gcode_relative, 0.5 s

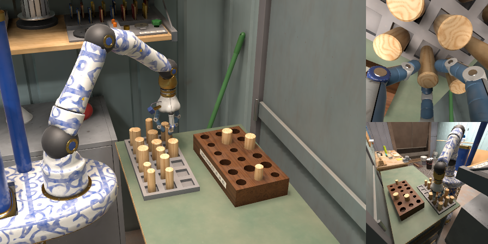R 487 208 96, -1 -1 -100, 8 100 -1, 24, tips 0 -20 147, 18 11 147, -17 10 147. Base. Camera -35 -1300 989, 32 82 -48, 93 -36 0

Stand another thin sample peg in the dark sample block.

G91 G1 X10.7 Y-11.5 Z74.3 A0.0 B-0.1 C0.3 S7.7
M100 (thumb) 0.0 6.2 -1.9
M100 (index) -7.9 -4.9 -3.8
M100 (middle) 8.0 -4.8 -3.8
